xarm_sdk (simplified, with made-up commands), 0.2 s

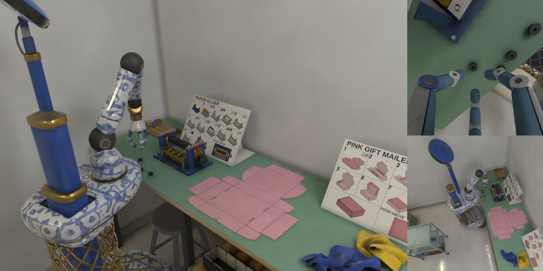R 378 104 101, -1 1 -100, -100 9 1, 37, tips 0 -27 146, 23 14 146, -23 13 147. Base. Camera -823 -1084 915, 76 49 -43, 52 -85 -6
arm.set_servo_cartesian([377.7, 103.8, 101.1, 179.2, 0.3, -95.1])
arm.set_gripper_position(224)
arm.move_thumb(0.0, -26.7, 146.5)
arm.move_index(22.9, 13.6, 146.3)
arm.move_middle(-23.2, 13.3, 146.8)
base.move(0.0, 0.0, 0.0)

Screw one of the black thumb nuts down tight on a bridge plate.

arm.set_servo_cartesian([375.9, 110.6, 71.3, 179.7, 0.1, -92.8])
arm.set_gripper_position(226)
arm.move_index(23.2, 13.8, 146.4)
arm.move_middle(-23.4, 13.3, 146.6)
